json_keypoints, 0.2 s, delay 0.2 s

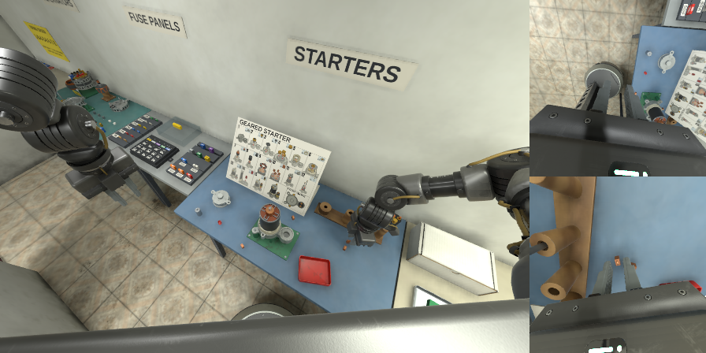R 391 -355 42, 0 0 -100, -99 13 0, 20. L 420 320 356, 0 0 -100, 72 -69 0, 26. Base. Camera 126 -5 777, 62 -4 -78, -6 -100 0
{"right": {"points": [391.4, -354.9, 161.8, 411.1, -357.2, 41.8, 371.2, -351.8, 41.9]}, "left": {"points": [420.0, 320.0, 475.8, 436.6, 304.1, 355.9, 403.8, 335.7, 355.8]}, "base": [0.0, 0.0, 0.000]}

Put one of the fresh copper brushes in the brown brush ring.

{"right": {"points": [391.8, -353.9, 158.9, 411.4, -356.4, 38.8, 371.5, -350.9, 39.0]}, "left": {"points": [420.0, 320.6, 475.7, 436.6, 304.6, 355.8, 403.7, 336.3, 355.7]}}
